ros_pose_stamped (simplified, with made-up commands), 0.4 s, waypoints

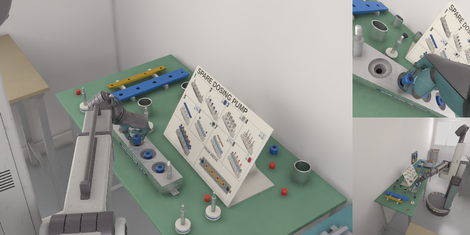R 421 547 65, 3 0 -100, 100 -5 3, 22, tips 15 28 122, 24 65 123, 6 64 122, -8 29 64, -17 31 56. Base. Camera -100 -688 1220, 38 68 -63, 87 -49 -1
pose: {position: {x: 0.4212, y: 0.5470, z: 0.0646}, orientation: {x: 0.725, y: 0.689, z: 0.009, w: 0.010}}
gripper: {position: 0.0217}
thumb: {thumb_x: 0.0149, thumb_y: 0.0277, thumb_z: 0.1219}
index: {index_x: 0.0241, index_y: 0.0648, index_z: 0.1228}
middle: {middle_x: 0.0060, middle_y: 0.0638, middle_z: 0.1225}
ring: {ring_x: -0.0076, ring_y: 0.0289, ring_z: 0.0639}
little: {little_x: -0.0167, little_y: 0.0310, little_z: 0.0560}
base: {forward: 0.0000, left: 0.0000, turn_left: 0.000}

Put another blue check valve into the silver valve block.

pose: {position: {x: 0.4207, y: 0.5468, z: 0.0523}, orientation: {x: 0.725, y: 0.689, z: 0.009, w: 0.010}}
gripper: {position: 0.0058}
thumb: {thumb_x: 0.0169, thumb_y: 0.0497, thumb_z: 0.1138}
index: {index_x: 0.0211, index_y: 0.0499, index_z: 0.1187}
middle: {middle_x: 0.0059, middle_y: 0.0550, middle_z: 0.1196}
ring: {ring_x: -0.0079, ring_y: 0.0292, ring_z: 0.0625}
little: {little_x: -0.0168, little_y: 0.0311, little_z: 0.0562}
base: {forward: 0.0001, left: -0.0002, turn_left: 0.000}
